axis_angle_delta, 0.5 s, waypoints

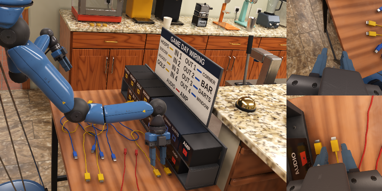R 611 -404 857, 0 -39 -92, -100 -1 0, 34. L 383 440 922, 52 -29 -81, -46 -89 2, 34. Base. Camera 76 -1300 1662, 38 81 -44, 92 -36 14

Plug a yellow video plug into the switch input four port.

right position: 0.0 -0.6 -3.9; rotation: 0.18 -0.54 0.82 0.1
left position: 0.0 0.0 0.0
base: 0.0 0.0 0.0
